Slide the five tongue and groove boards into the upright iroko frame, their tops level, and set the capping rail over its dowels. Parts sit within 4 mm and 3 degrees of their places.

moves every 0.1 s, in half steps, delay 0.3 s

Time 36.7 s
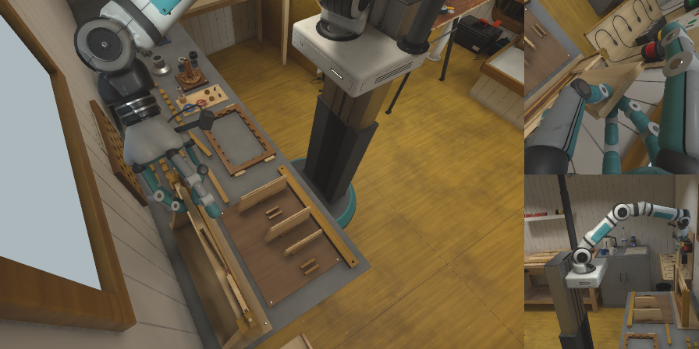C557 R466603303533576445414500449007t500487645i589471645m506509645r493509645l410471645e512534413

R503496506
hold
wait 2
R503502503
R503508500497500500500t500530476m494477485
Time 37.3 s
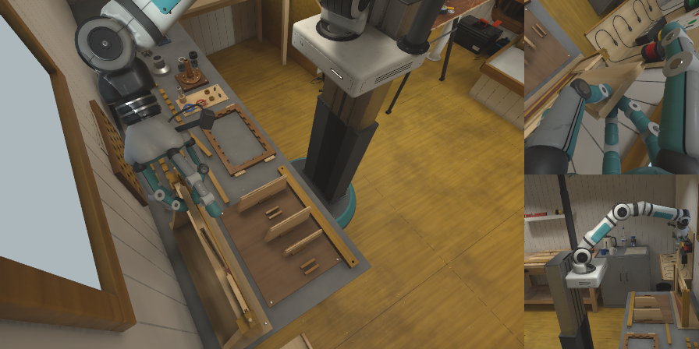C557 R466603303533576445414500449007t500487645i589471645m506509645r493509645l410471645e512534413

R501514501
R500516503499500499500
R501516504
R501514504
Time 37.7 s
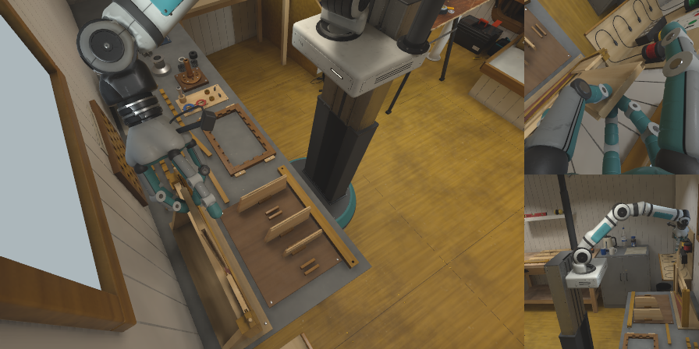C557 R466604303533576444414499449007t500487645i589471645m506509645r493509645l410471645e512534413

R503512506
R501510504
R501504504
Rm495477485r508476483
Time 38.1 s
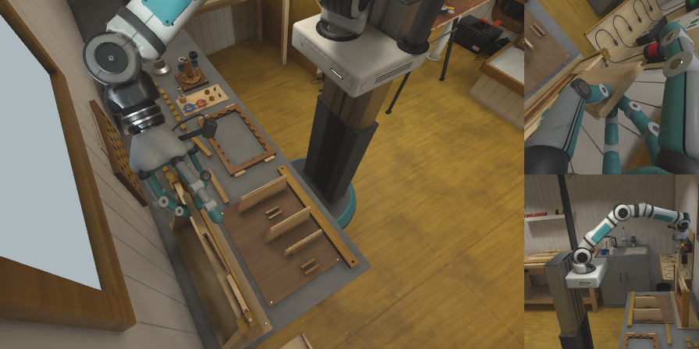C557 R466608303534576444414500448007t500488645i589471645m506509645r493509645l410471645e511535412

hold
hold
R501488504
R501482504
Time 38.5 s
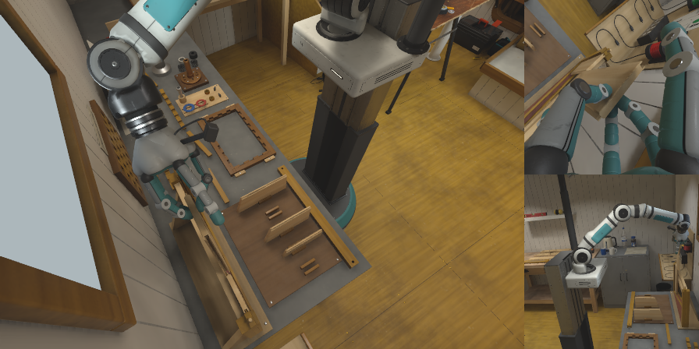C557 R466609303534576444414500448007t500487645i589471645m506509645r493509645l410471645e511536412

R501480504
R501482504
R500486503
R501490504
R501492504
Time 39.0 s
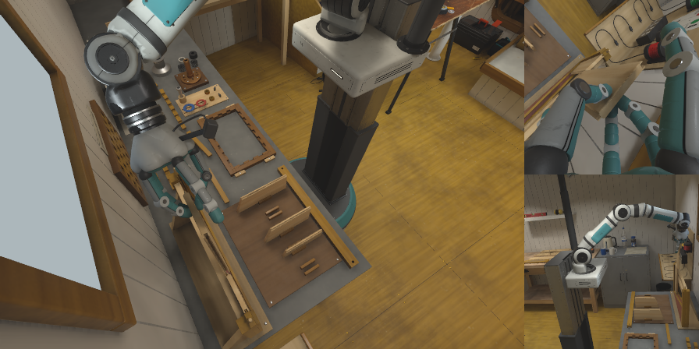C557 R466607303533576444414500448007t500488645i589471645m506509645r493509645l410471645e512535413

hold
hold
hold
R500496506
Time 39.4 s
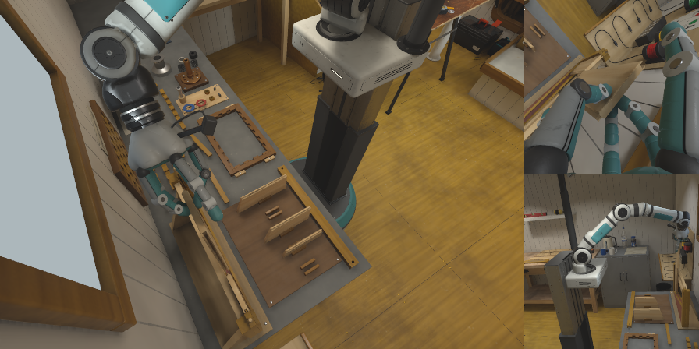C557 R466605303533576444414500448007t500487645i589471645m506509645r493509645l410471645e512535413

R500498506
R500508506m496477485r507476483
R501518504
R501518504
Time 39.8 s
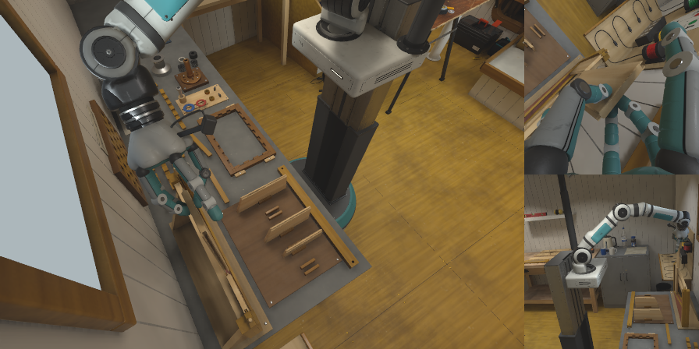C557 R466605303533576444414500448007t500488645i589471645m506509645r493509645l410471645e512535413

R501512504
R501504504
R501500504
hold
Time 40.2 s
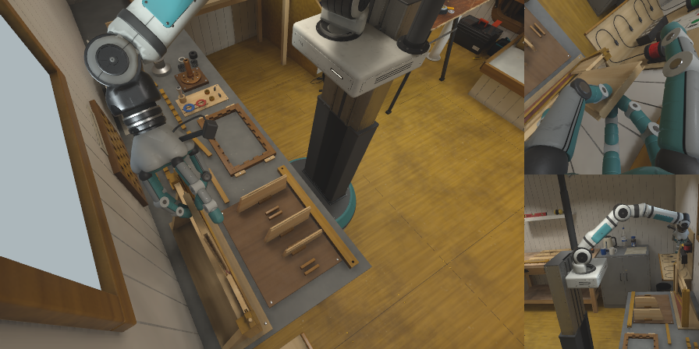C557 R466609303534576444414500448007t500487645i589471645m506509645r493509645l410471645e511536412

hold
R501518501
R501544501499500499500
R501570501
R501582501
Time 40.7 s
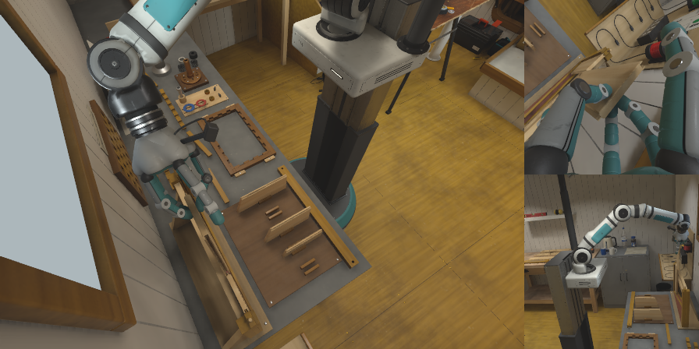C557 R466610303533576444414500448007t500487645i589471645m506509645r493509645l410471645e511536412

R503590503t500530475m497477486r506476483
R501590504
R501590504
R501590504
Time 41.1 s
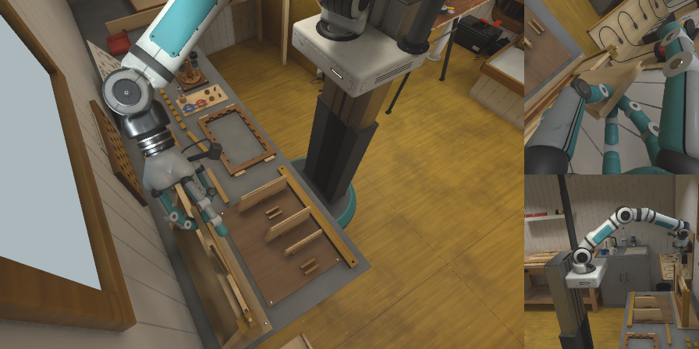C557 R466624302534575444414500448007t500487645i589471645m506509645r493509645l410471645e509540409

R501590504
R501590504
R501590504
R501586504
